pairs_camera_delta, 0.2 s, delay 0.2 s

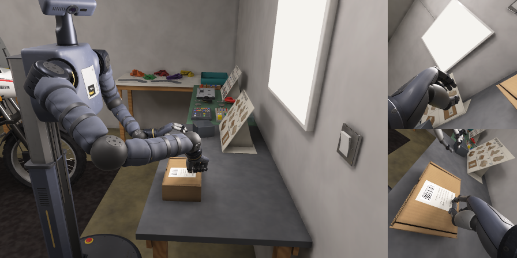R -3 199 1117, -4 95 30, 30 -28 91, 0, tips 33 78 95, 29 110 121, 5 40 64, -10 37 59, -22 37 55. L -49 43 1378, 87 43 22, -48 82 31, 19, tips 15 -30 125, 21 -64 126, 4 -64 125, -12 -64 121, -27 -67 109. Base. Camera 1487, 2 -93 -37

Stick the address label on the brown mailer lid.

R: position x=-8 y=-16 z=-35 rotation rx=+1.6 ry=+0.8 rz=-0.5 thumb thumb_x=+0 thumb_y=+0 thumb_z=+0 index index_x=+1 index_y=+0 index_z=+0 middle middle_x=+0 middle_y=+0 middle_z=+1 ring ring_x=+0 ring_y=+0 ring_z=+0 little little_x=+0 little_y=+0 little_z=+1 | L: position x=+1 y=+0 z=+0 grip=+1 thumb thumb_x=+0 thumb_y=+1 thumb_z=+0 index index_x=-1 index_y=-1 index_z=+0 middle middle_x=+0 middle_y=+0 middle_z=+0 ring ring_x=+0 ring_y=+0 ring_z=+0 little little_x=+0 little_y=+0 little_z=+0 | base forward=+0 left=+0 turn_left=+0.0
